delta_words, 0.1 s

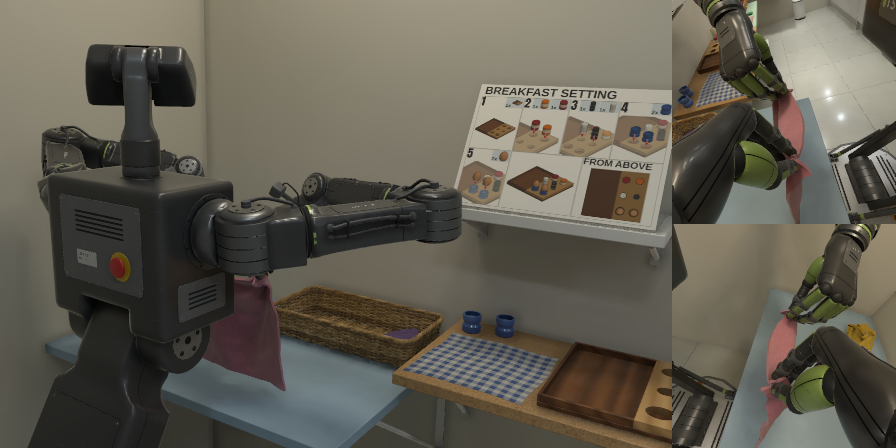R -158 413 1313, -25 93 -26, -73 0 68, 0, tips 15 37 124, 21 52 126, 5 51 127, -13 47 121, -28 49 109. L -268 412 1390, -12 93 -35, -93 2 37, 0, tips 15 -35 125, 21 -51 126, 4 -48 126, -13 -47 122, -28 -49 110. Base. Camera 707, 1 23 97, 100 -2 0

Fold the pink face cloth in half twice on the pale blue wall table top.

R left 7 down 13 near 10 tipnear 1 tipleft 1t505535482i498479490m500487493r500500500l500501500 L left 7 down 13 near 11 tipnear 1 cw 1 tipleft 1t505463482i498523489m501511494r500500500l500499500 B500500500
